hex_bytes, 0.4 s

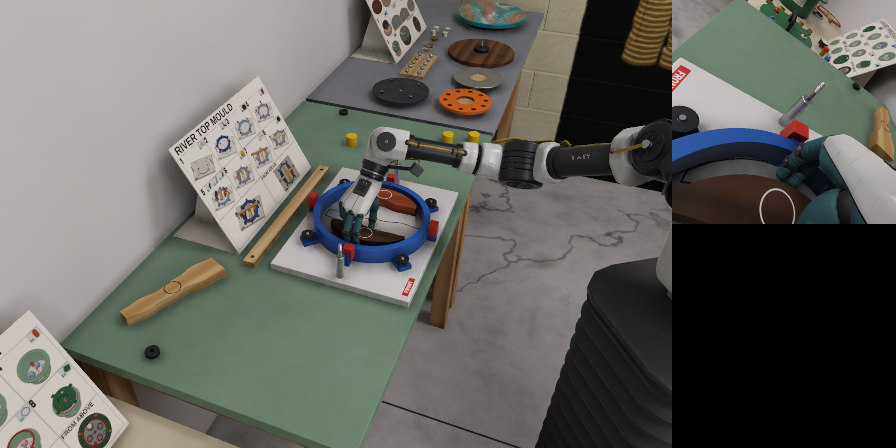R 57 921 1145, 0 100 -1, -59 -1 -81, 59, tips 15 10 124, 24 84 125, 6 84 125, -10 40 66, -21 39 59. Base. Camera 970, 0 61 79, 100 1 0

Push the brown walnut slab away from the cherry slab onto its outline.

8017F87C080080080061E800800800800800800800800800800800800800800800800800800
